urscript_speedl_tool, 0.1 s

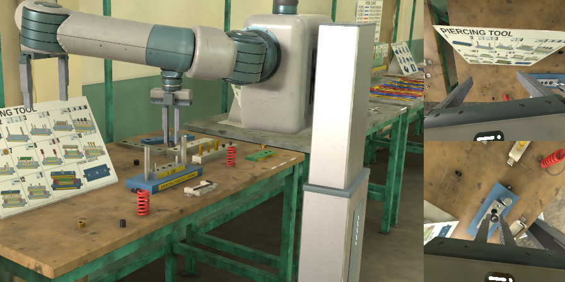R -120 444 1763, 1 100 0, 98 -1 -18, 23. L -452 280 1524, 0 100 0, 45 0 89, 128. Base. Camera 579, 1 24 97, 100 -3 0

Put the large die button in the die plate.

speedl(in_tool([0.007, -0.003, 0.031, 0.00, 0.00, 0.00]), a=5) # right
rq_move(255) # right
speedl(in_tool([0.000, 0.000, 0.000, 0.00, 0.00, 0.00]), a=5) # left
rq_move(0) # left
set_base([0.000, 0.000, 0.00])
